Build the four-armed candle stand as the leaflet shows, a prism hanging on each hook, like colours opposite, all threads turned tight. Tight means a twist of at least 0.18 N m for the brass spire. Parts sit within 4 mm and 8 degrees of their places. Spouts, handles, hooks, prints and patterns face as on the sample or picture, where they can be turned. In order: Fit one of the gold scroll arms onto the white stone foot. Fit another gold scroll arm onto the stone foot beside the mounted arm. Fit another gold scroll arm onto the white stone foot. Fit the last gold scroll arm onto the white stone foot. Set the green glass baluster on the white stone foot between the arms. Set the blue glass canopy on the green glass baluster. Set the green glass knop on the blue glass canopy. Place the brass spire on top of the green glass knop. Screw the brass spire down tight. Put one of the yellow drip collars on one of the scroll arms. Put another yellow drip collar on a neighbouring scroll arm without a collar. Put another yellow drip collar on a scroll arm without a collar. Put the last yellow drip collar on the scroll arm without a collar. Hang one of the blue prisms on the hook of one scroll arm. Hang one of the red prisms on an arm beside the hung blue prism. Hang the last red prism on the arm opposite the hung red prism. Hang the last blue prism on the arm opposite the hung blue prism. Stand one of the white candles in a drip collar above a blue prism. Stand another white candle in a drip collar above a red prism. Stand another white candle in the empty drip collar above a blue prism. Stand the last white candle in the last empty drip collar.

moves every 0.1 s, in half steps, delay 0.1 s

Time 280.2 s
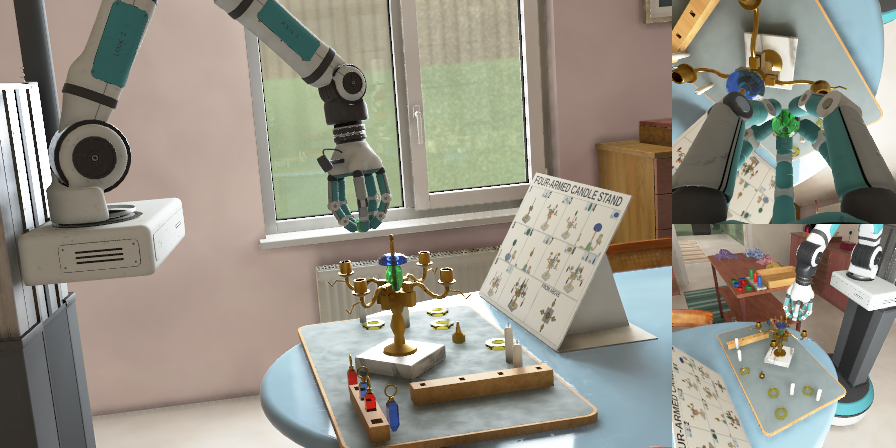C510 R514566629506599489496511599025t500482647i520494646m513518646r488518646l482494647e435443605

R539500467500512498500
R523512478500510498500
R510510488
hold
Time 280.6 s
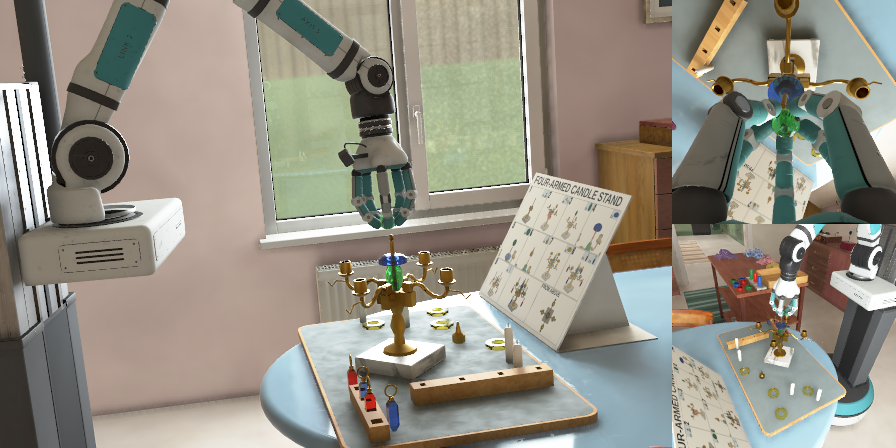C510 R522567623505599488505511599025t500482647i520494646m513518646r488518646l482494647e440445605

R498498498
hold
R498498498498500498500
R498500500487500496500
